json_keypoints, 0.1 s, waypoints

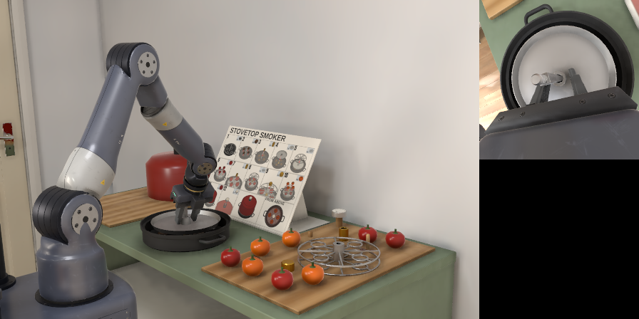R 493 200 59, 8 51 -86, 99 -15 0, 40. Base. Camera -413 -1142 562, 62 75 -20, 77 -64 -3
{"arm": {"points": [483.1, 138.2, 161.9, 463.2, 204.0, 59.0, 522.2, 195.2, 59.3]}, "base": [0.0, 0.0, 0.000]}

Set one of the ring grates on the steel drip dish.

{"arm": {"points": [482.9, 137.8, 191.6, 462.8, 204.1, 89.0, 522.7, 195.1, 89.4]}}
